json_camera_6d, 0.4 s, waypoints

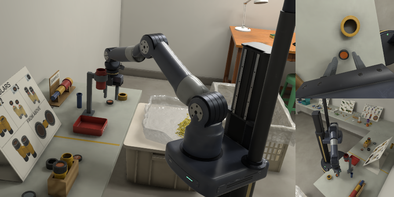R -189 -11 1825, -8 91 41, 97 17 -18, 48. Base. Camera 1579, 8 -91 -41
{"arm": {"position": [-0.189, -0.011, 1.825], "rotation": [0.233, -0.386, 0.893, 0.969, 0.170, -0.179], "gripper": 0.048}, "base": [0.000, 0.000, 0.000]}

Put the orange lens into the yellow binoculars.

{"arm": {"position": [-0.195, 0.012, 1.834], "rotation": [0.232, -0.386, 0.893, 0.969, 0.169, -0.179], "gripper": 0.048}, "base": [0.000, 0.000, 0.000]}
